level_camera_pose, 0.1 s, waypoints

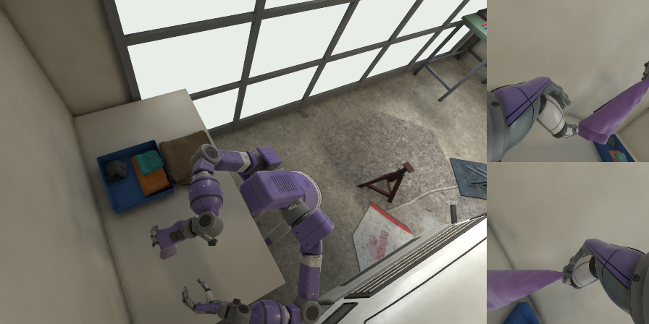R -152 1015 230, -53 76 38, -74 -20 -64, 0, tips 13 42 124, 22 49 125, 4 49 125, -13 47 122. L -23 1215 72, -52 26 81, 85 8 52, 44, tips 15 -18 125, 21 -76 125, 4 -76 125, -13 -76 122. Base. Camera 1469, 13 87 47, 99 -15 0
R462754307447576538426480436000t500500500i500500500m500500500r500500500 L494804268448526581585508552044t500500500i500500500m500500500r500500500 B500500500

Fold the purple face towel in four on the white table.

R462754307446569547425485436000t505525488i497483492m501492495 L494803268448526581585509552044
